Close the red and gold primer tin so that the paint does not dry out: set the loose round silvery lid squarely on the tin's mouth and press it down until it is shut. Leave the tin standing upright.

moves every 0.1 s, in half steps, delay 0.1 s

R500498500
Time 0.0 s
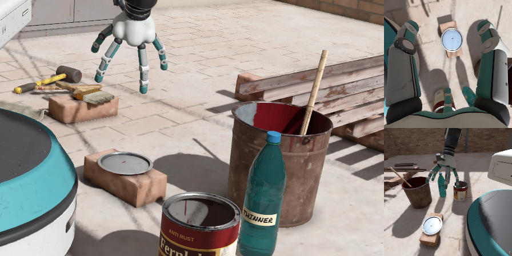C520 R467602625488590541591526469158t500410647i585472647m553573647r447573647l415472647e428457576

Ri502499499l498499499
Ri510497495l490497495
Ri519494489l481494489
R498498498i518494489l482494489
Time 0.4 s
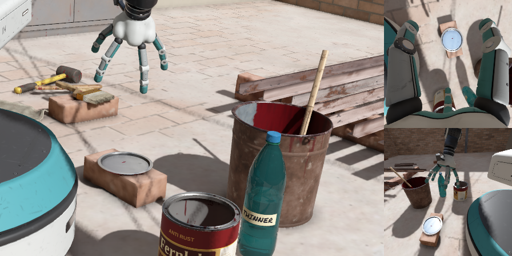C520 R467602625488590541591526468158t500410647i591470644m553573647r447573647l409470644e428457576

Ri516495489l484495489
Ri512496491l488496491
hold
hold
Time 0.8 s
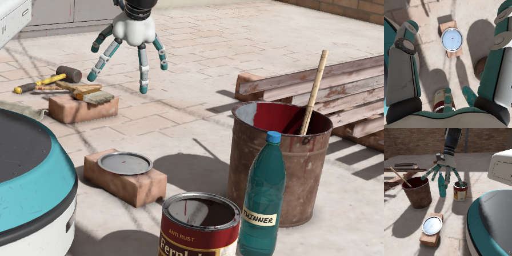C520 R467602625488590541591526469158t500410647i612464630m553573647r447573647l388464630e428457576

R500500502
R498514508499494496500
R499532516496484491500
R500552529493472484500
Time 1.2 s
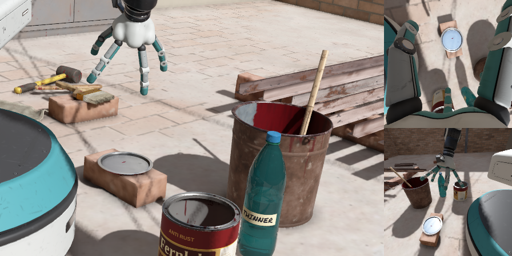C520 R467604626489591540593524472158t500410647i613463629m553573647r447573647l387463629e429458577

R502566539490460479500
R502576548486452479500
R500582553484448478500
R500586557484444478500
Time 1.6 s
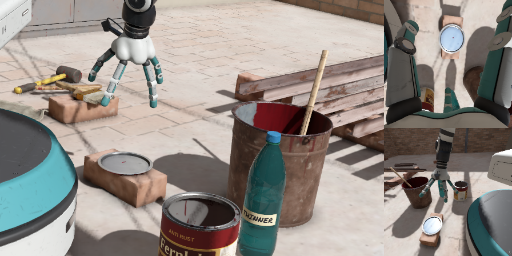C520 R468620635491595528600509501158t500410647i613463629m553573647r447573647l387463629e436467589

R502586558484442480500
R502586556483442482500
R500586553483444484500
R500580545484450488500
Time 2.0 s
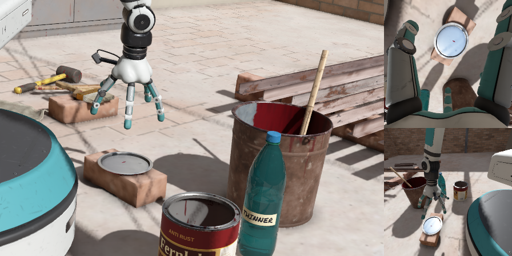C520 R468642648496599511588498548158t500410647i613463629m553573647r447573647l387463629e441487611

R500570537486456491500
R500556527489466494500
R500544518493476496500
R501530513497486497500
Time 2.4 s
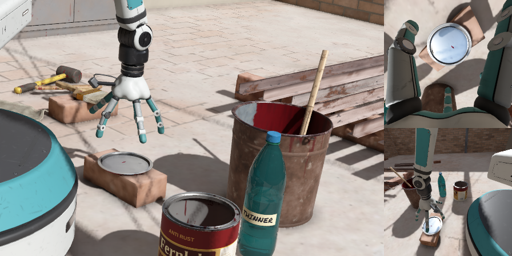C520 R469656654499600501572500570158t500410647i613463629m553573647r447573647l387463629e441501620

R500518508498492498500
hold
R500500500
hold
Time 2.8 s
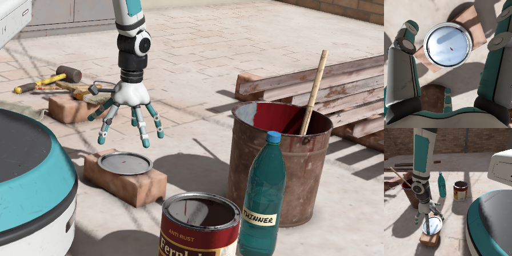C520 R469658655500600500569500572158t500410647i613463629m553573647r447573647l387463629e441503621

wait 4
R498496500
hold
R500496500
hold
hold
R500514500
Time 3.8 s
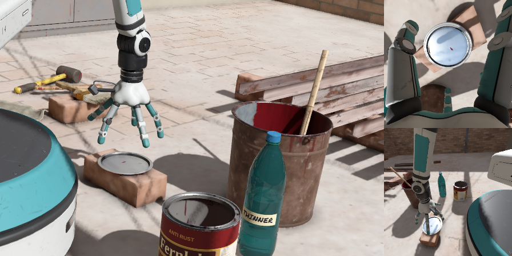C520 R469658655500600500569500572158t500410647i613463629m553573647r447573647l387463629e441503621

R502532500
R502550500
R502558502
R500558500
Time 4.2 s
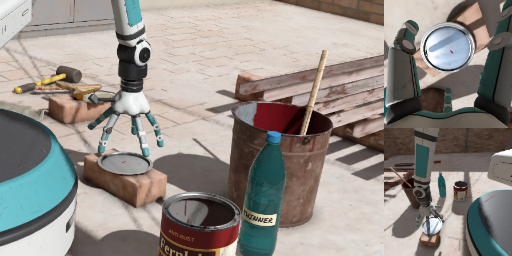C520 R469666656500600500569500572158t500410647i613463629m553573647r447573647l387463629e442509622

R500550500
R500538500
R500528500
R500518500
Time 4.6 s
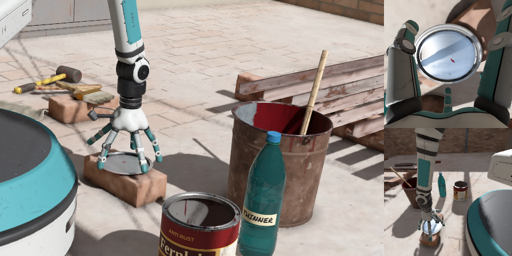C520 R469677656500600500569500572158t500410647i613463629m553573647r447573647l387463629e444520624

R500510500
R500504500
hold
hold
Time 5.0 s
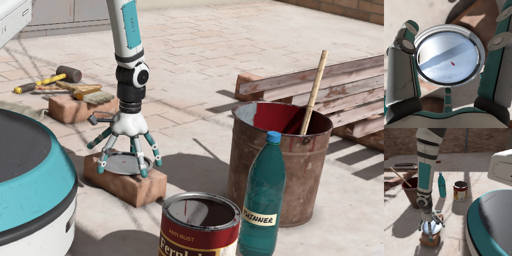C520 R469679656500600500569500572158t500410647i613463629m553573647r447573647l387463629e444523625

hold
Rt500504500m498497500r502497500
Rt500507500m496494500r504494500
Rt500510500m494492500r506492500
Rt500510500m494492500r506492500
Rt500501501m500499501r500500501
Rt500503502i498501502m498497502r502498502l502501502
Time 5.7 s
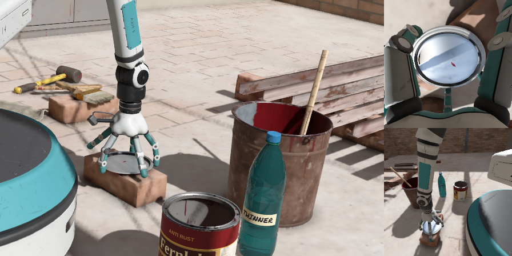C520 R469679656500600500569500572147t500418646i613463629m548566646r452566646l387463629e444523625

Rt500508503i494502505m496494503r504494503l506502505
Rt500508502i493502506l507502506
R500494500t500509501i494502505m495493501r505493501l506502505
R500490500i494502505l506502505
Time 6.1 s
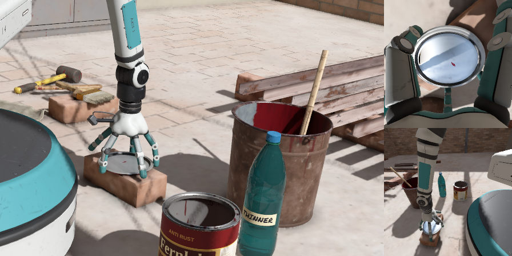C520 R469679656500600500569500572147t500418648i607465634m548566648r452566648l393465634e444523625

R500482500i494502505l506502505
R498472500i494502504l506502504
R500460500
R500452500
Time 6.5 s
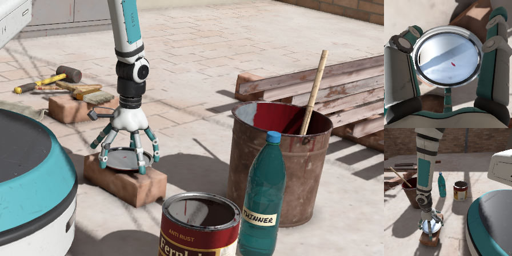C520 R469675656500600500569500572146t500418647i600467640m548566647r452565647l400467640e444519624

R500452500i495502503l505502503
R500460500i494502504l506502504
R500474500
hold
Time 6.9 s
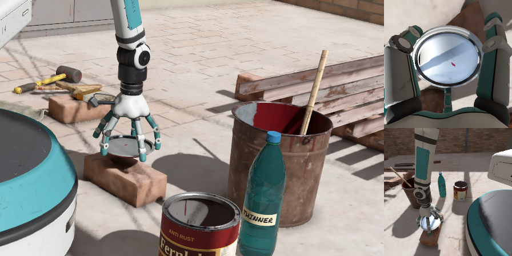C520 R469666656500600500569500572146t500418647i595469643m548566647r452565647l405469643e442511623

R500496500
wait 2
R504482491500502498500
R507466479505502495500
R512450464510504492500
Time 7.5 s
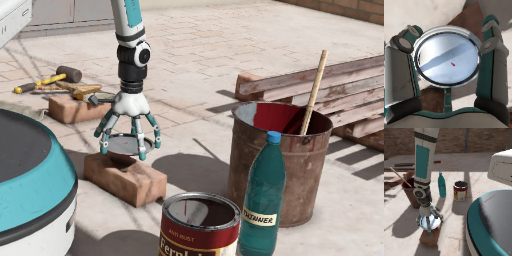C520 R469664655500600500570499572146t500418647i593470644m548565647r453565647l407470644e442509622

R519444449513506488500
R526440436516508483500
R529442423518510482500
R531448415517510479500
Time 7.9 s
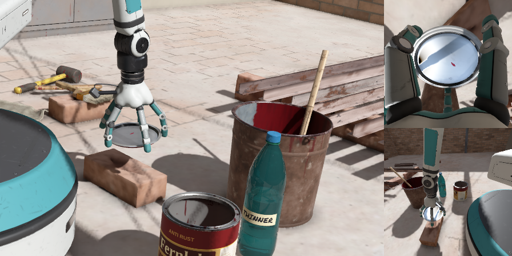C520 R474653645510599510572486568146t500418647i593470644m548565647r453565647l407470644e444495614

R534456411515510479500
R537462408511510476500
R537466406510510475500
R537472406507510477500
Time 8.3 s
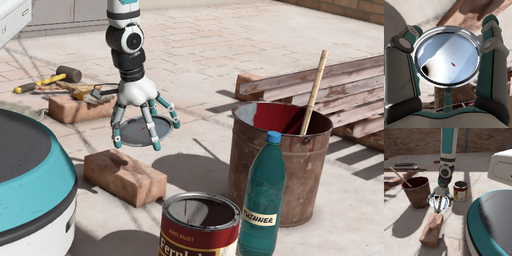C520 R481643627527594520573467560146t500418647i593470644m548565647r453565647l407470644e447485601

R537476406504512482500
R539478406496512489500
R539482406493512496500
R539486406489512506500
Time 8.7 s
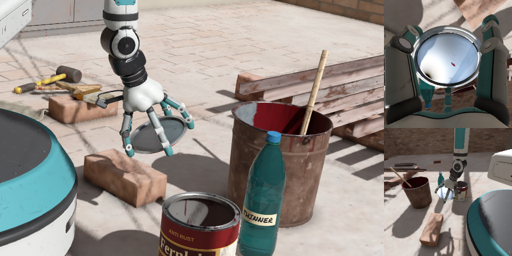C520 R491637604540590519573456553146t500418647i593470644m548565647r453565647l407470644e453480584

R541488407487510512500
R543492407488510518500
R541494407489512522500
R541498407489512522500
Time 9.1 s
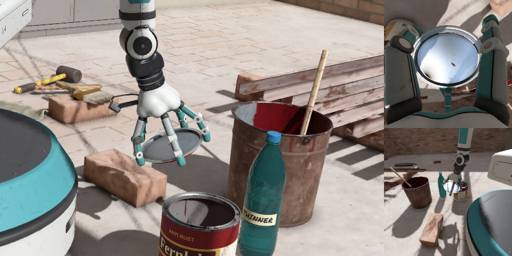C520 R499636585534594509580466550146t500418647i593470644m548565647r453565647l407470644e455478574

R543502405491510523500
R543510405494510525500
R542514403497510524500
R535518414497508522500
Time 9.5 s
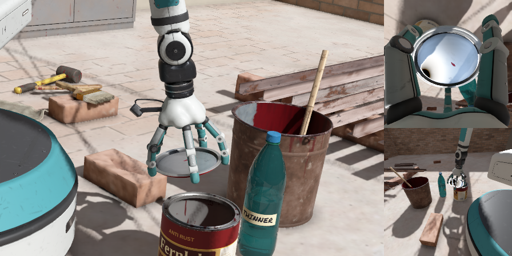C520 R508637565517599502588484545146t500418647i593470644m548565647r453565647l407470644e459481561

R530520429498506518500
R525522444497504514500
R518522457498502510500
R512516472499502504500
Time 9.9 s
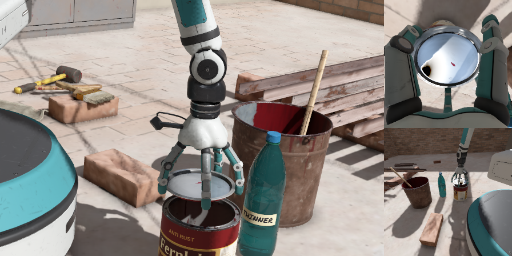C520 R514642549503600500591498541146t500418647i593470644m548565647r453565647l407470644e465489552

R507510485500502502500
R501504494
R500500498
hold
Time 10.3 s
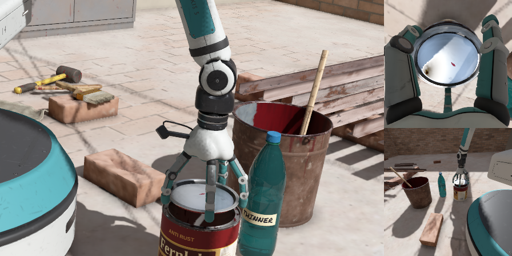C520 R516645545499600500592501540146t500418647i593470644m548565647r453565647l407470644e467493549

R500498500
R500500500
R502508500
R502516500
R500518500
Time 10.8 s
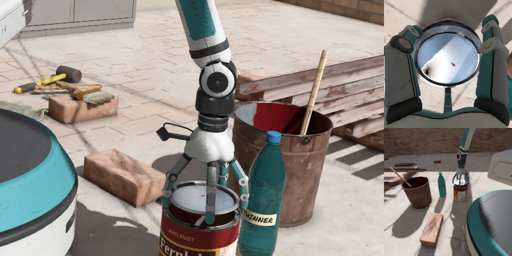C520 R516646545500600499592500540146t500418647i593470644m548565647r453565647l407470644e467494549

R500516500
R500512500
R500508500
hold
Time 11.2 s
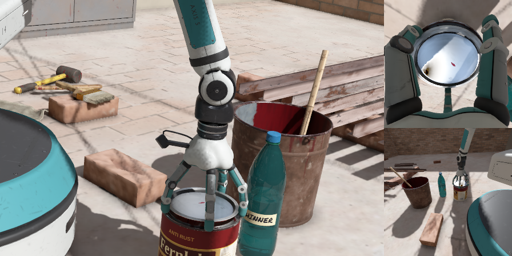C520 R516650545500600499592501540146t500418647i593470644m548565647r453565647l407470644e468497549

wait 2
Rt500504501m498497501r502497501
Rt500501500m500500501r500500501
Rt500499500m500501500r500501500
Rm500501500r500501500
Rt500499500
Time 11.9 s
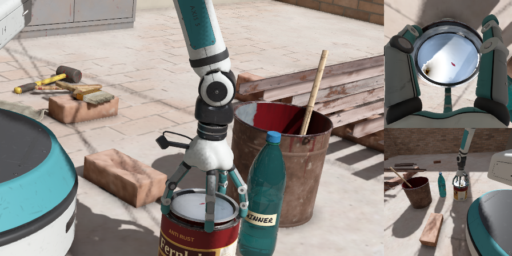C520 R516650545500600499592500540149t500417647i593470644m549567647r452567647l407470644e469497549

Rt500499500m501501500r499501500
Rt500498500i504499498m502502500r498502500l496499498
Ri510497493m502503500r498503500l490497493
R500496500t500498500i513496490r498502500l487496490
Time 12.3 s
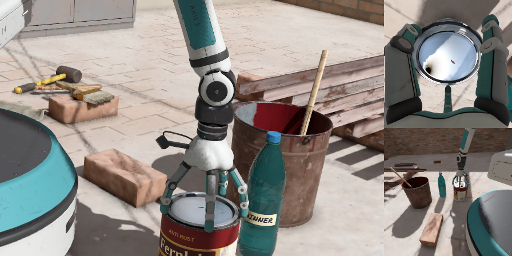C520 R516650545500600499592500540152t500415647i594469644m549568647r451568647l406469644e469497549

R500490500i510497493m501501500l490497493
R500488500i511496491l489496491
R500488500i508497494l492497494
R498492500
